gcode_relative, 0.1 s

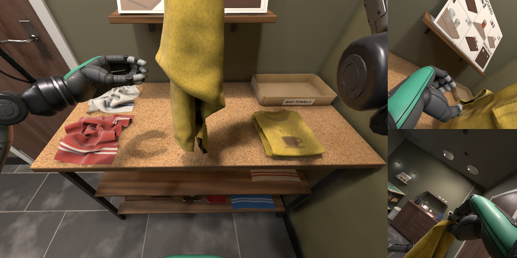R 444 1 1383, -30 73 -61, -23 56 79, 0, tips 14 41 125, 21 50 126, 5 51 126, -12 47 121, -27 49 109. L 484 118 1085, 10 -99 -9, -100 -10 0, 37, tips 15 -21 124, 21 -73 125, 4 -73 125, -12 -74 121, -28 -76 110. Base. Head 0 38. Camera 158 0 1256, 68 0 -74, 0 -100 0

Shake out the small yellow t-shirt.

T2 G91 G1 X0.2 Y-5.0 Z-0.4 A-0.1 B0.1 C0.1 S37.8
